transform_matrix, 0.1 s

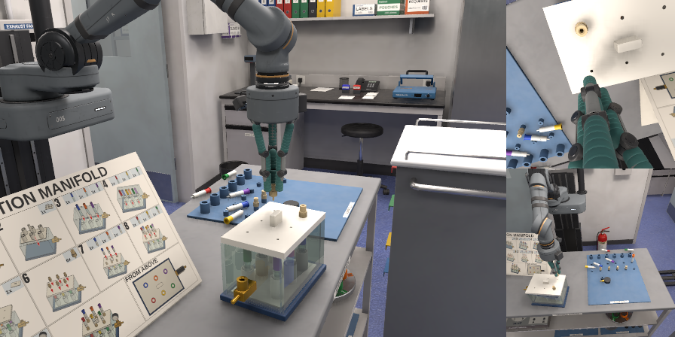R 658 31 194, -1 1 -100, 39 -92 -1, 11. Base. Camera 967 -756 509, -39 87 -31, 92 40 -3
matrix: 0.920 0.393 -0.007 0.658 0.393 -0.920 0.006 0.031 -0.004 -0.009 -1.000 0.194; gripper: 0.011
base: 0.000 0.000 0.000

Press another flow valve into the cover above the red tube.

matrix: 0.919 0.393 -0.004 0.663 0.393 -0.919 0.004 0.026 -0.002 -0.005 -1.000 0.188; gripper: 0.000
